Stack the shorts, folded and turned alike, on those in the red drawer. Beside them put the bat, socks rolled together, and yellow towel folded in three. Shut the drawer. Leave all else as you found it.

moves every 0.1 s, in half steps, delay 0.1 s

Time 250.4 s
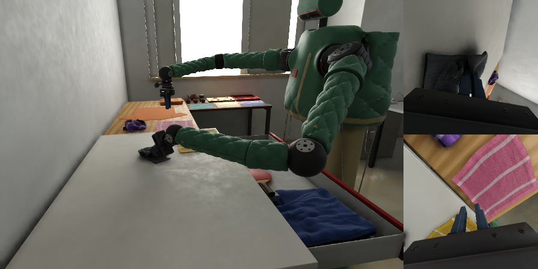C519 R445583634501600500533500594020e537513722 L439610518440558556458418540006e579575420

L504498499500500500500
hold
L502496500
hold
L502496498
L509498493
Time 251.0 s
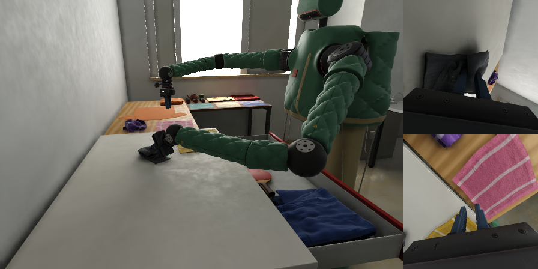C519 R445583634500600500533500594020e537513722 L439610518441557556458418539020e579575420

L516496486
L521494479
L526490473500500500512
L521480479496500497500
L514470490491502491525
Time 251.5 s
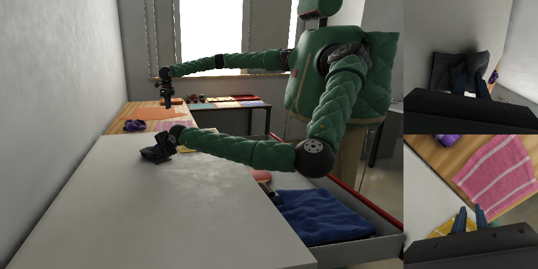C519 R445583634500600500533500594020e537513722 L443609514441558556458418540021e583575416

L507466497486502484500
L502468500481504479511
L500472502475504476500
L502478500475504476504e440454526
L502482502475504476500e437456531
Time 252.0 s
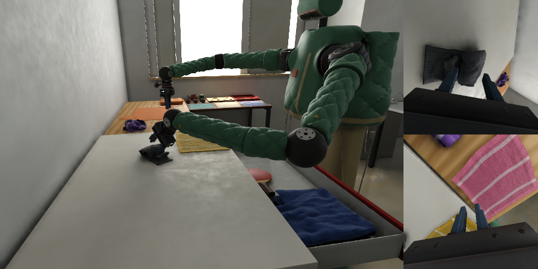C519 R445583634501600500533500594020e537513722 L444602513453575546447434553060e576566416

L500486502475504476500e436460537
L497492506475506476500
L495492509475506478500
L494494513475508478500
L492492515475510478500
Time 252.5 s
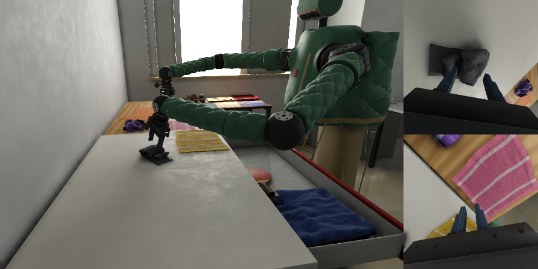C519 R445583634501600500533500594020e537513722 L443600515473592529439460568060e562555423

L492494515475512478500
L490494517475512480500
L487494518475512480500
L487494520474514482500
L490494517480512485500
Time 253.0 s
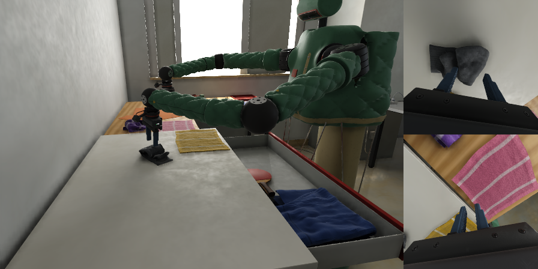C519 R445583634501600500533500594020e537513722 L439599520493599509442489581060e547546438

L494496511485508490500
L498496502
L502498500498502500500
hold
hold
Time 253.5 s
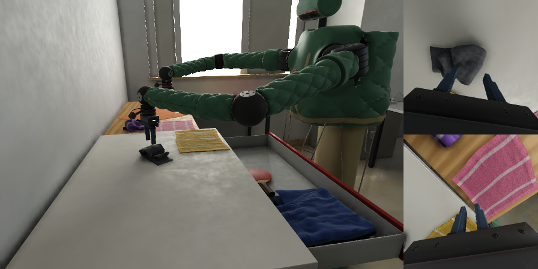C519 R445583634500600500533500594020e537513722 L438599522500600500446500584060e541542446

L502504500500502500500
L502512500500504500496
L504524503500508500500e491510521
L506530503500510500494
L506532503500510500500
